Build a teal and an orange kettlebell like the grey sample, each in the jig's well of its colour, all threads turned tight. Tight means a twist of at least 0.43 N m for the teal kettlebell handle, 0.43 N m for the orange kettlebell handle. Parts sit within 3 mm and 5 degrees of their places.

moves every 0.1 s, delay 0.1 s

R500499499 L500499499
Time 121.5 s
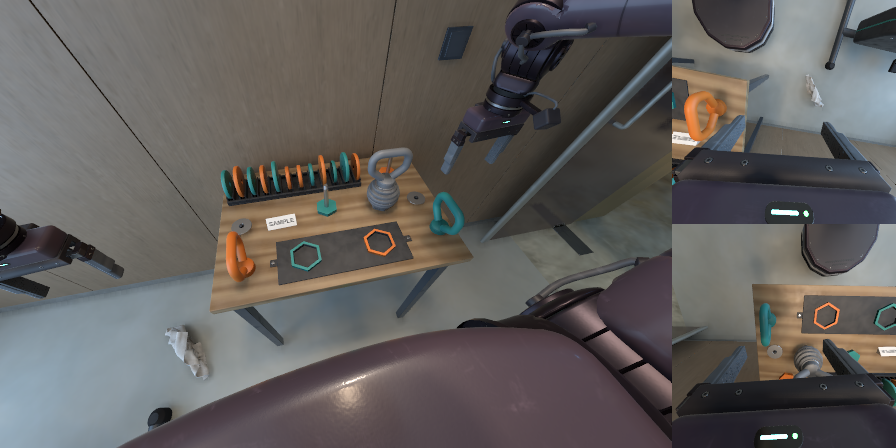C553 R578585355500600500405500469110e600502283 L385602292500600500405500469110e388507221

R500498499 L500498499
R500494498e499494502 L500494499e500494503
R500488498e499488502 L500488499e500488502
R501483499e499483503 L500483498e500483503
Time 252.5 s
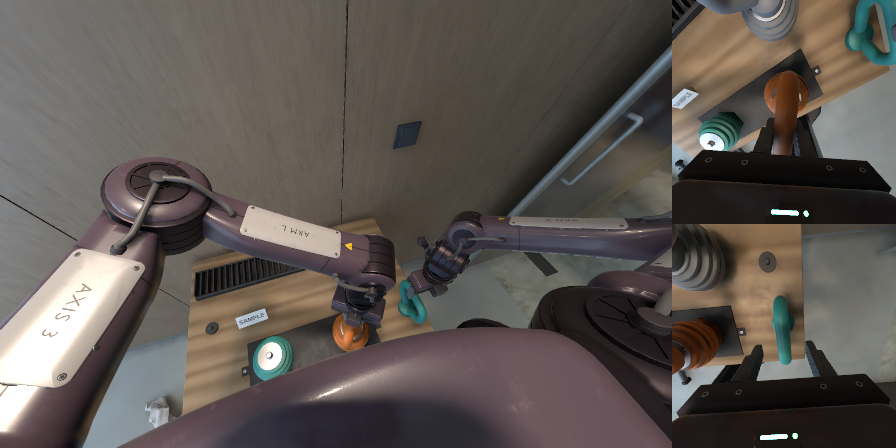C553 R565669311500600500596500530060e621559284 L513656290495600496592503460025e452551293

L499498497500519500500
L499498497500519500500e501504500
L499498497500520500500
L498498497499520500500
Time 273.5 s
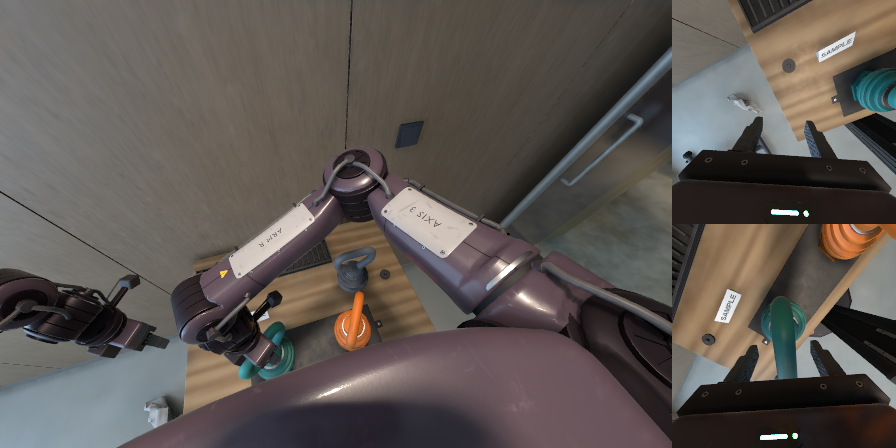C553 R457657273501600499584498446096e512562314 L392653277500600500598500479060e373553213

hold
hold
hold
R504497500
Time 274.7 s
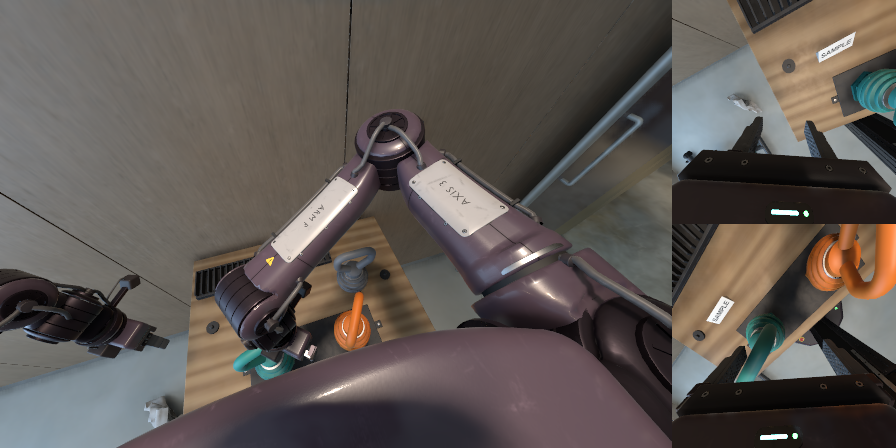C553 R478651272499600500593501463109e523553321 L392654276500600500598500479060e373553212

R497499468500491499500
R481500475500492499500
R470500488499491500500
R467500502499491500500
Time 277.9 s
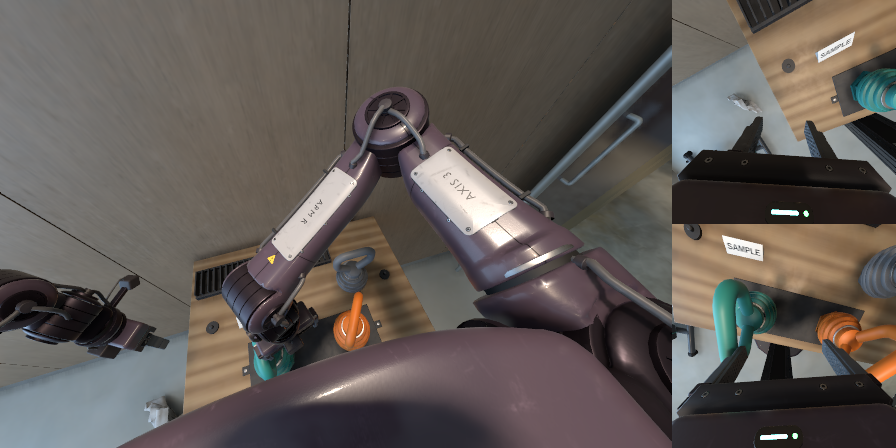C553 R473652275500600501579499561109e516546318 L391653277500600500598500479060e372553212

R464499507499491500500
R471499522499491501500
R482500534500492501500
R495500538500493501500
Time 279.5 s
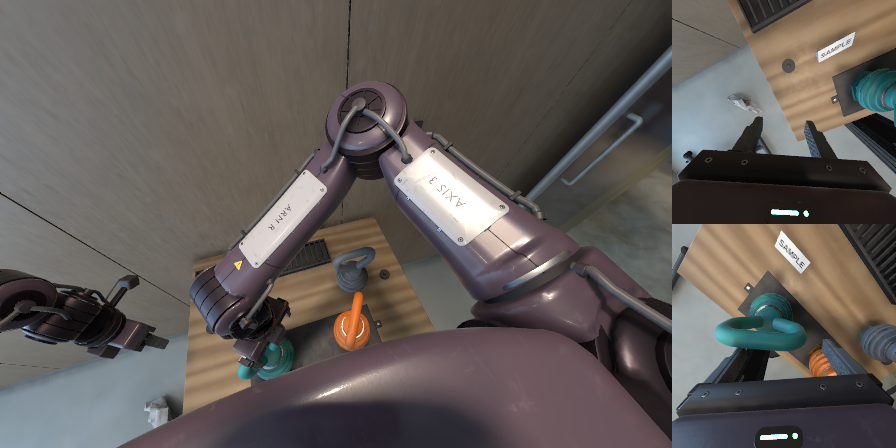C553 R461652278501600500538500593109e510542313 L391653277500600500598500479060e373553213

R479499517500492501500e493503495
R488500515500493501500e498510500
R501505495500495500500e499516502
R511510475500499500460e497516500
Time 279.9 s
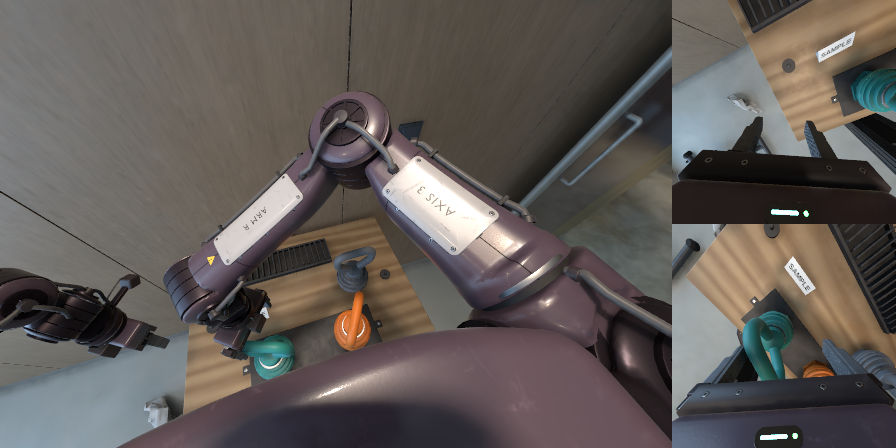C553 R453654282501600500526500597109e509546312 L392653277500600500598500479060e373553213

R513513470e495519497
R510513478e497521500
R506508488e499516500
hold
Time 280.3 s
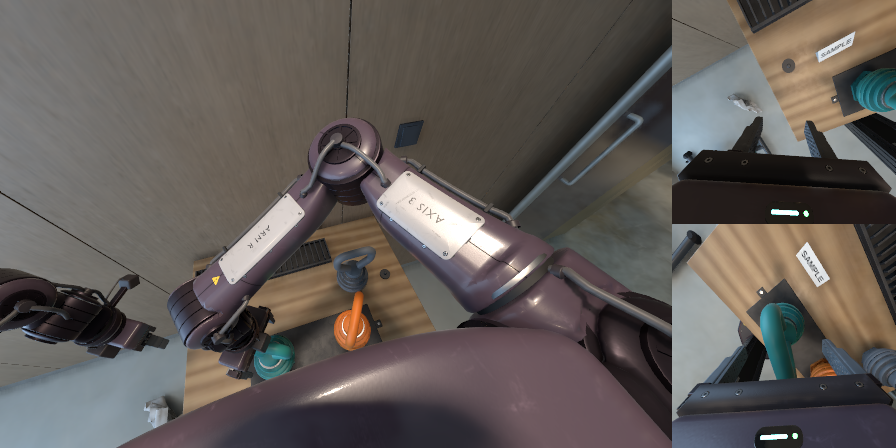C553 R457659273500600500527500596087e508554313 L392653277500600500598500479060e373553213

hold
hold
hold
hold
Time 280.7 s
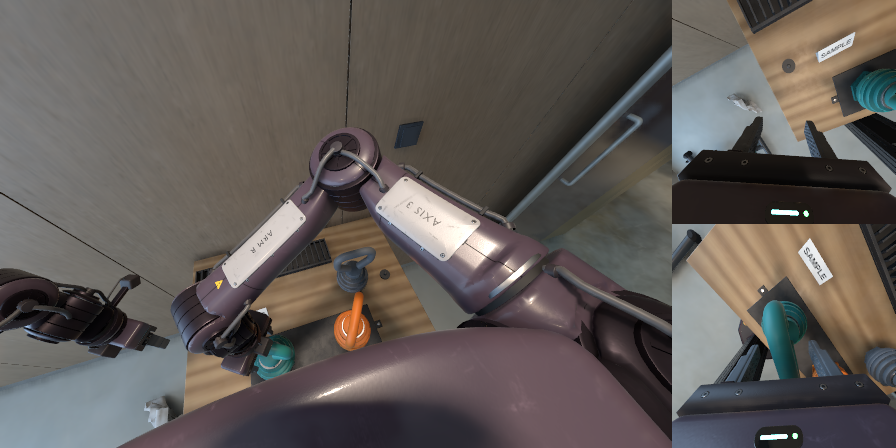C553 R457659273500600500527500596070e508554312 L392653277500600500598500479060e373553213

R502499499500499500460
R502499500500499500460
R502500500500500500460
R501500499500500500460
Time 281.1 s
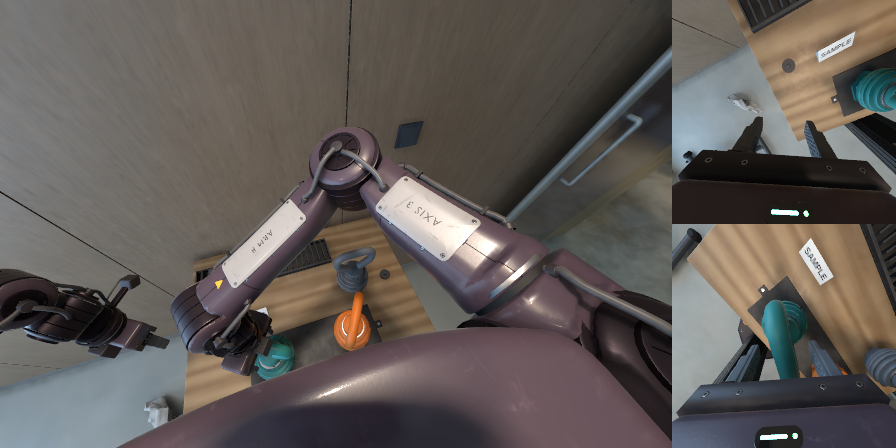C553 R457659273501600500526500597051e508554312 L392653277500600500598500479060e373553213

R501499499500500500460
R501499499500500501463
hold
hold
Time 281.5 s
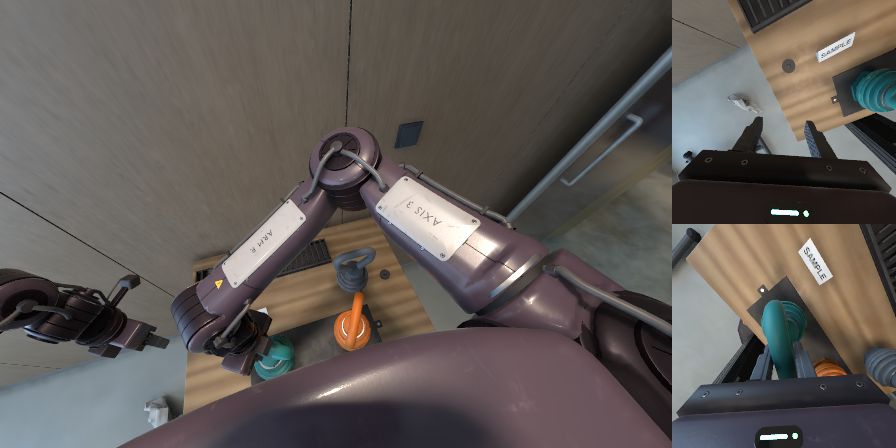C553 R457659273500600500526500597025e508554312 L392653277500600500598500479060e373553213

R501499498500503500500
R501499498500518500500e503513502
R501499498500535500500
R501499498500541500500
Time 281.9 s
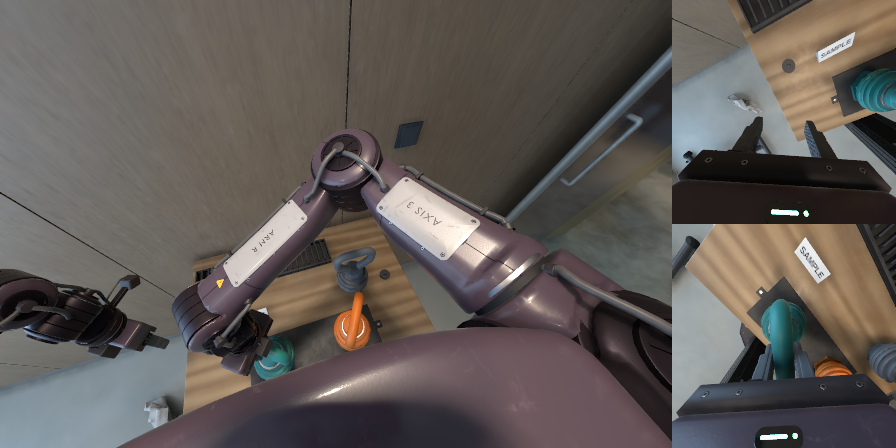C553 R457659273500600500544500590025e510558313 L392653277500600500598500479060e373553213

R501499497500538500500
R501499497500531500500
R500499497500523500500
R500499497500520500500
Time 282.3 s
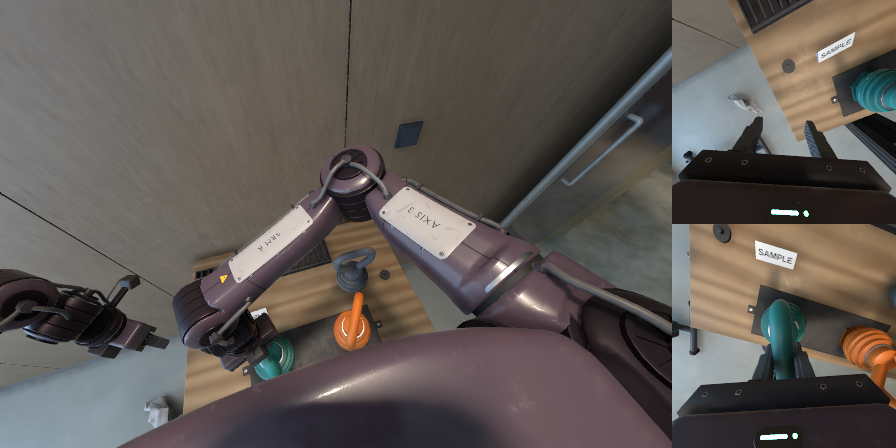C553 R457659273500600500583500556024e511563314 L392653277500600500598500479060e373553212

R500499496500520500500
R500499496500520500500
R500499496499521500500
R499499496499522500500e499502499
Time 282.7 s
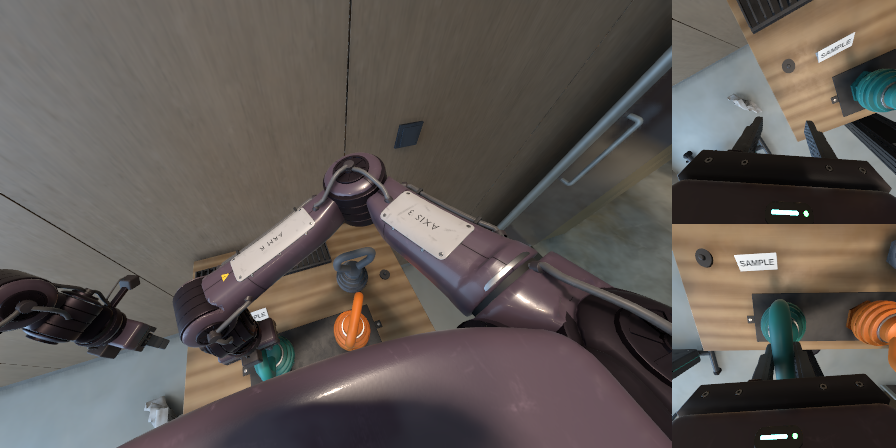C553 R457659273500600500595499531025e512566314 L392653277500600500598500479060e373553212

R499499496500521500500e498499499
R501499499500497500500e501503500
Re502502501
hold
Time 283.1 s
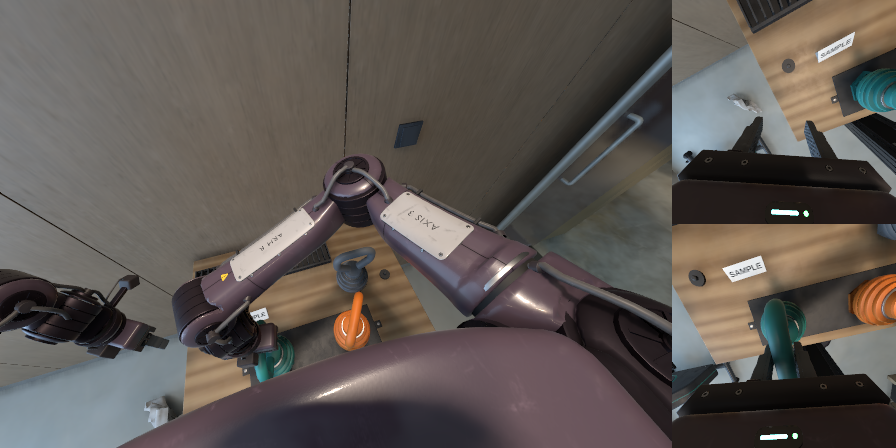C553 R457659273501600500597499525025e512566314 L391653277500600500598500479060e373553213

hold
hold
R500499500500502501535
hold
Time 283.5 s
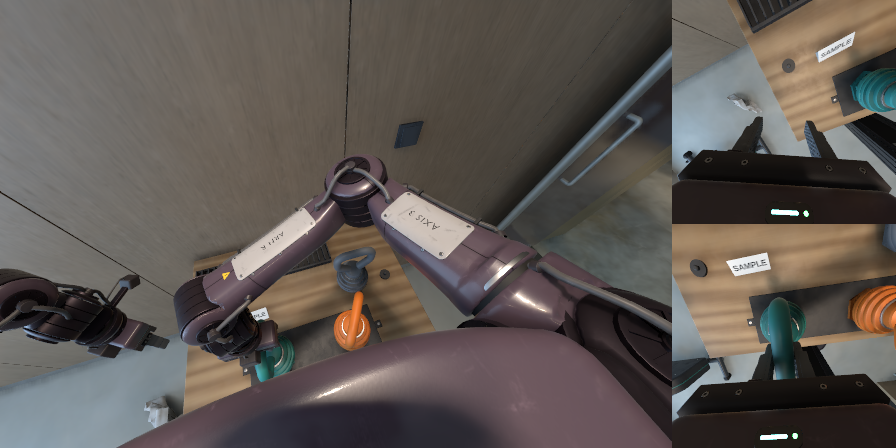C553 R457659273501600500597499525025e512565314 L392653277500600500598500479060e373553213

hold
hold
hold
hold
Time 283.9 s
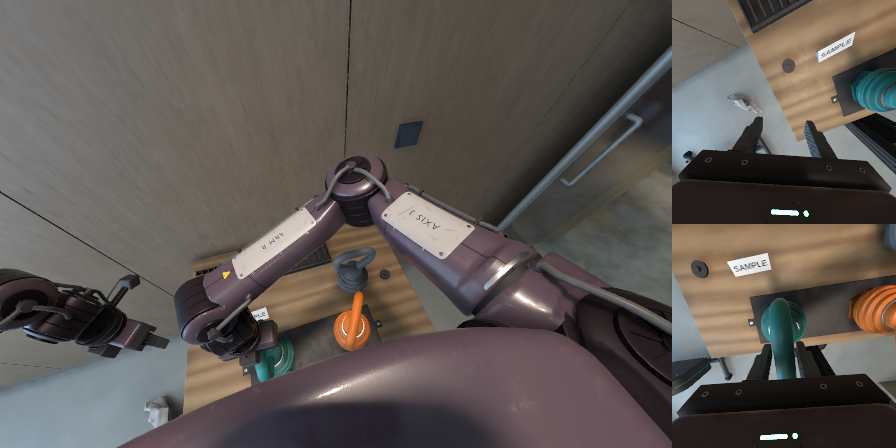C553 R457659273500600500597500524056e513565314 L392653277500600500598500479060e373553213

hold
hold
R502496499
R502481499e497480501
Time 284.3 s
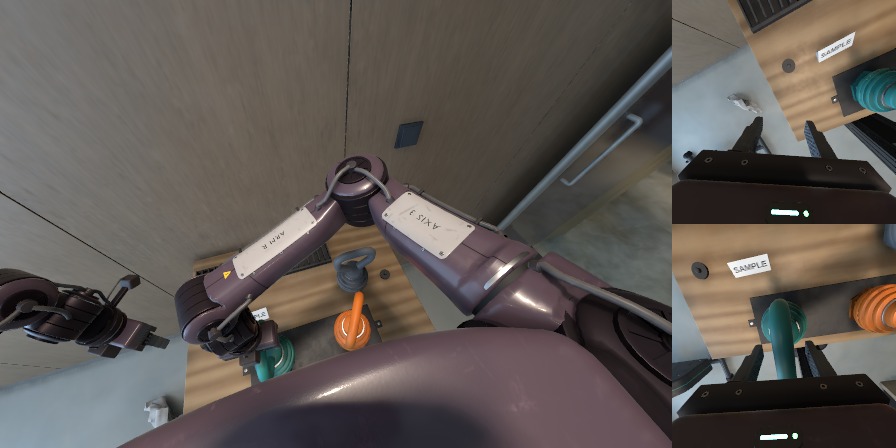C553 R457658273500600500597500524060e513565315 L392653277500600500598500479060e373553213

R502467500e494461501
R504464501e498456501 Le500502501
R510467503e505461502
R523475511e518462508
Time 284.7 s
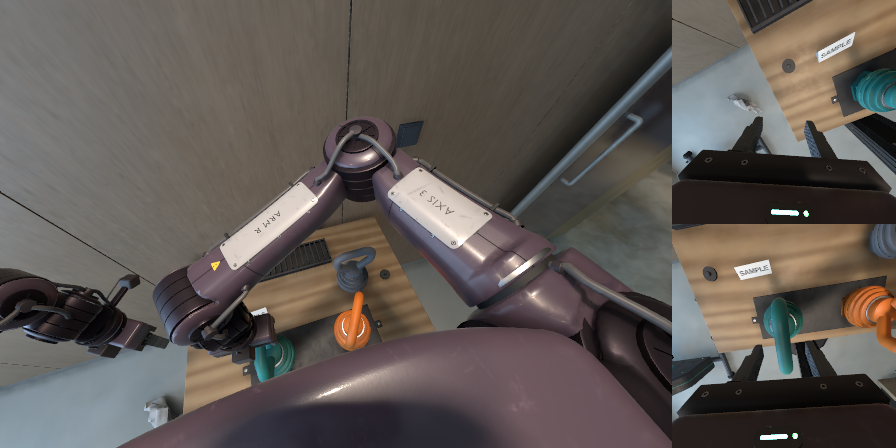C553 R459644274500600500597500524060e514548316 L392653277500600500598500479060e373553213

R537484518e530470513
R545491523e540482517
R548495525
R549497526
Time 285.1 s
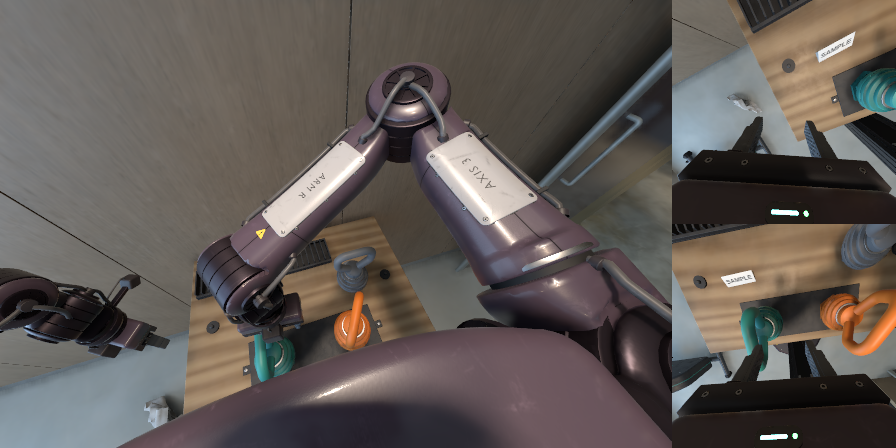C553 R480639285500600500597500524060e531538323 L392653277500600500598500479060e373553213

R548499525500500499500
R548500524
R548501524
R549502526
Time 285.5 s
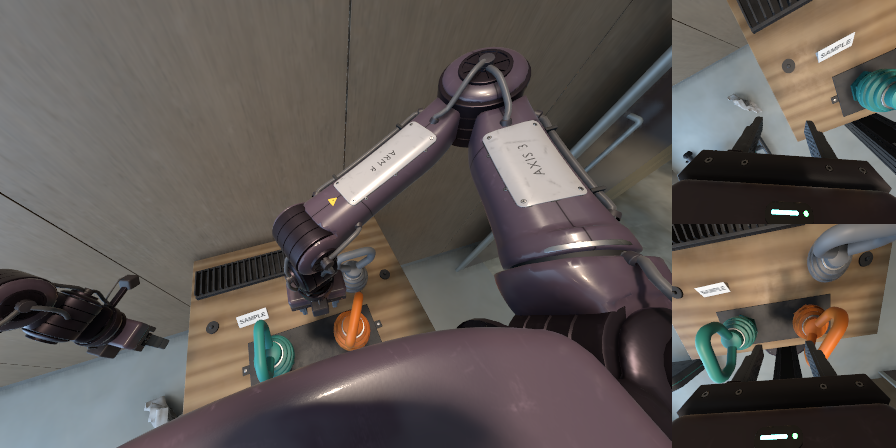C553 R498639295500600500597500524060e555536327 L391653277500600500598500479060e373553212

R549503527
R548505527
R547507527
R545510527500500500500
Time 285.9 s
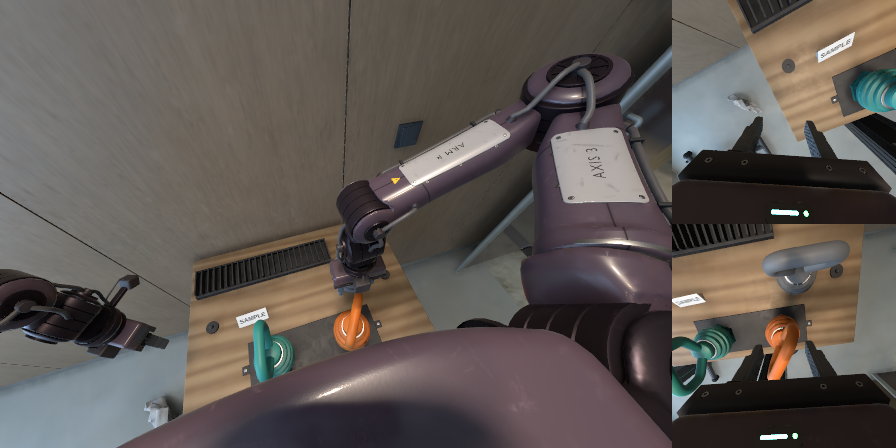C553 R518641307500600500597500524060e582538321 L391653277500600500598500479060e372553212

R545513527e551519477
R546515526e548522474
R547515524e541522472
R548514523
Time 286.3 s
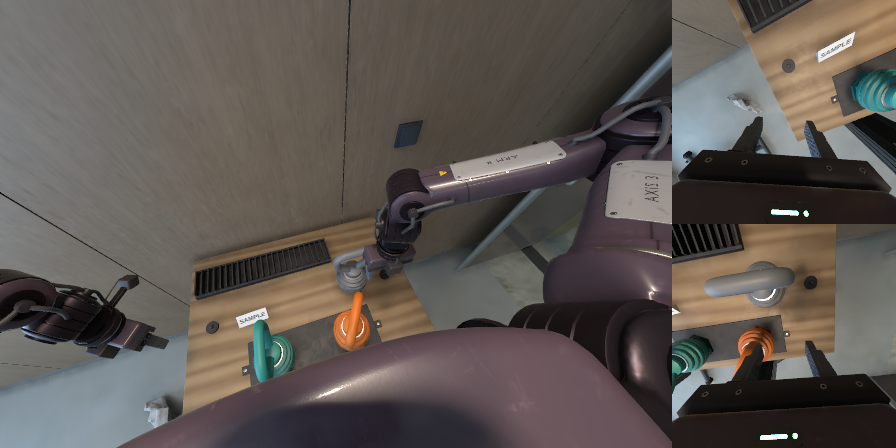C553 R538648319500600499597500524060e604546309 L391653277500600500598500479060e372553212

R548513522e531515470
R547510522e527514470
R545508521e520509475
R537506518501500500500
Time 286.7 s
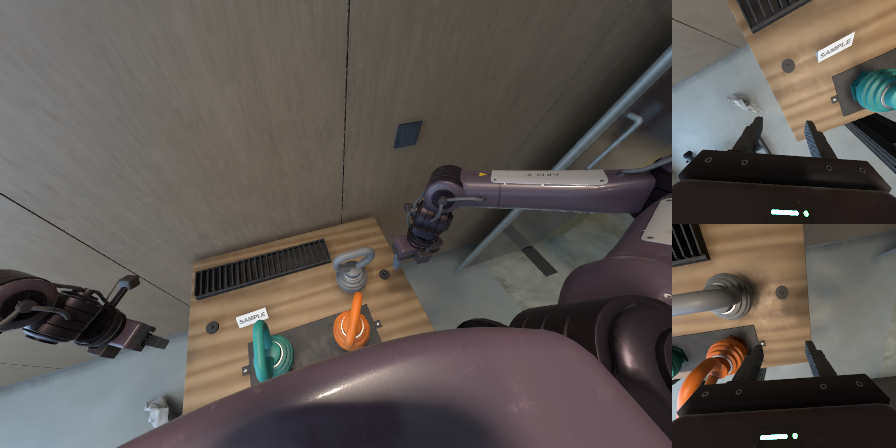C553 R561653330500600499597500524060e616552296 L391653277500600500598500479060e372553212

R526503513
R513501506
R504500501
R500499499
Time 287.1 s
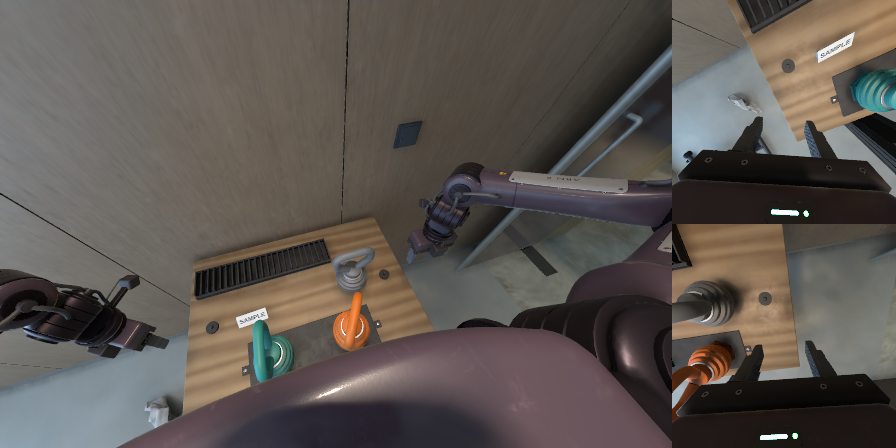C553 R566654333500600500597500524060e618553292 L391653277500600500598500479060e372553212

hold
hold
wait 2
R499499499
hold
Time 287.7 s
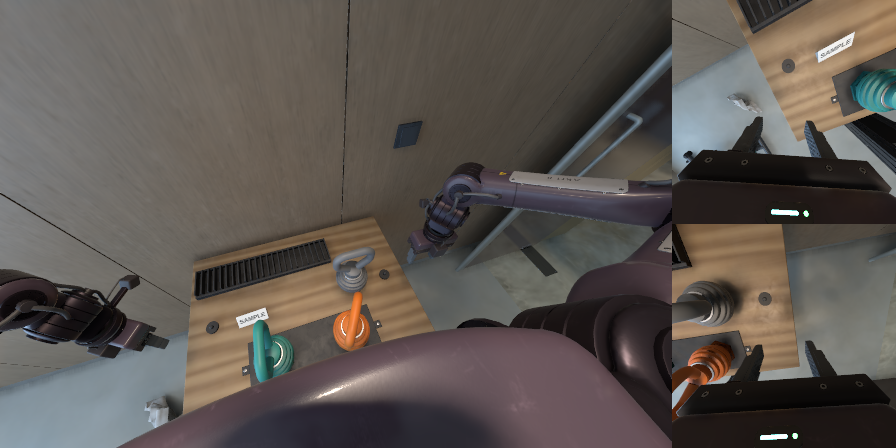C553 R566654333500600500597500524060e618553292 L391653277500600500598500479060e372553212

hold
R500500499
hold
hold
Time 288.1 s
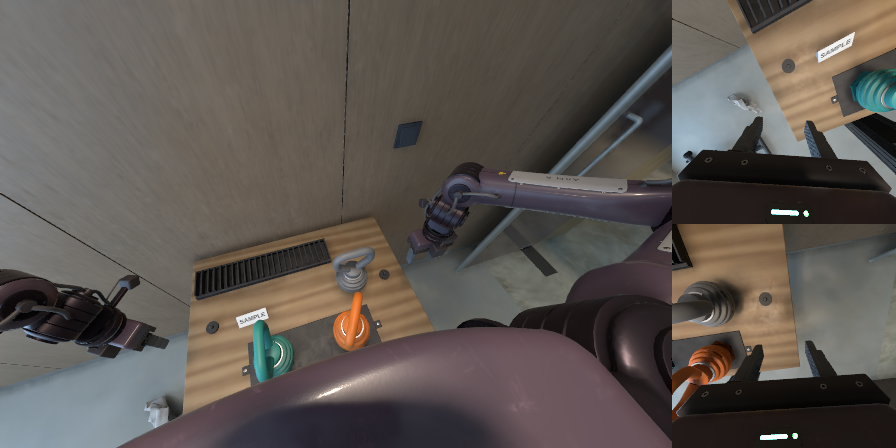C553 R565654333500600500597500524060e618553292 L391653277500600500598500479060e372553212

hold
hold
hold
hold
